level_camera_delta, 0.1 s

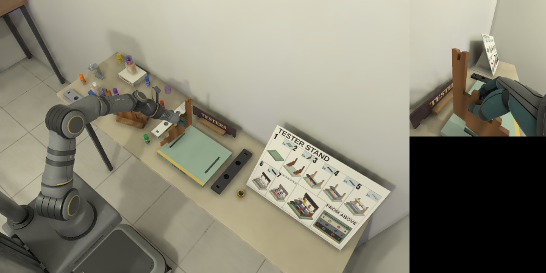R -97 1035 790, 36 83 43, 79 -2 -61, 3, tips 15 33 103, 18 49 103, 4 48 102. Base. Camera 1171, 0 83 56, 100 0 0

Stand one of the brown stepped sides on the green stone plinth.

R500502501501496500497t501516493i499491496m500493496 B500500500
